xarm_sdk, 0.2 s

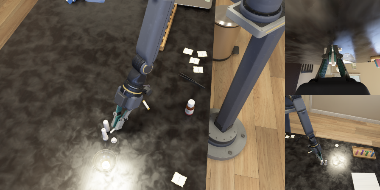R 678 -6 25, 53 12 -84, -22 97 0, 5. Camera 844 403 764, -33 -50 -80, -83 55 -1
arm.set_servo_cartesian([677.8, -6.2, 25.1, 179.9, 33.1, -167.2])
arm.set_gripper_position(46)

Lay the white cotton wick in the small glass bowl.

arm.set_servo_cartesian([672.0, -5.9, 54.1, 179.9, 33.1, -167.2])
arm.set_gripper_position(35)
